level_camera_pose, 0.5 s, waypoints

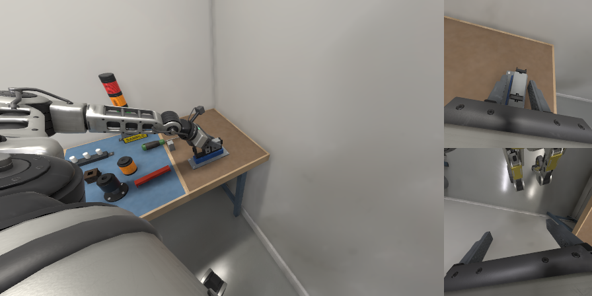R 239 142 -12, 0 100 0, -82 0 57, 110. L -31 395 477, 62 68 38, 52 0 -85, 42. Base. Head 35 42. Camera 469, 0 67 74, 100 0 0
R560535247500600500418500557110 L492599369562568538552500415042 B500500500 E500500

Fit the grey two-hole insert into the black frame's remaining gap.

L488590370557568546563500422042
